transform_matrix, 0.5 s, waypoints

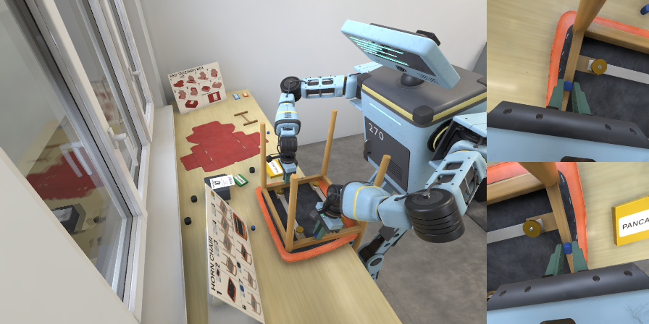R 437 -159 84, 0 -1 -100, -1 -100 1, 17. L 435 171 88, 27 0 -96, 0 -100 0, 17. Base. Camera 807 709 945, -15 -77 -62, -97 24 -6
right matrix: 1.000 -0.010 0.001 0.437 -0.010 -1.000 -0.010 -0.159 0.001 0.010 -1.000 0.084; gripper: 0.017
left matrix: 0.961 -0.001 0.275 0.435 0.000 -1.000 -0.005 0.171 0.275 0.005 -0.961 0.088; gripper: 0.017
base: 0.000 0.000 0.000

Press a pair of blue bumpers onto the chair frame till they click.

right matrix: 1.000 -0.009 -0.005 0.437 -0.009 -1.000 0.001 -0.159 -0.005 -0.001 -1.000 0.084; gripper: 0.031
left matrix: 0.962 -0.001 0.273 0.435 0.000 -1.000 -0.003 0.170 0.273 0.003 -0.962 0.087; gripper: 0.000
